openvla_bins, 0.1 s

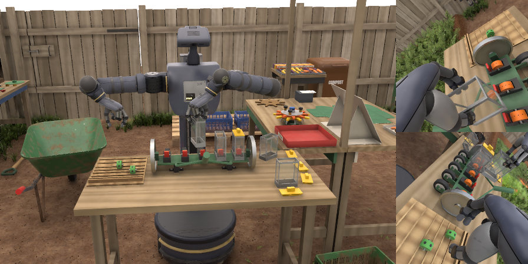R -381 -37 1722, 1 95 33, 100 -4 6, 42, tips 15 18 124, 24 75 125, 6 75 125, -10 40 66, -21 39 60. L -1 -48 1655, 1 95 32, 96 -10 25, 38, tips 15 -19 124, 23 -72 126, 6 -72 125, -10 -42 56, -22 -41 51. Base. Camera 750, -1 -94 -33

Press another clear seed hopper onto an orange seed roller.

128 128 128 128 128 128 110 128 128 128 128 128 128 128 128 128 128 128 128 128 128 128 133 132 142 128 138 132 63 128 128 128 128 128 128 128 128 128 128 128 128 128 128 128 128 128 128
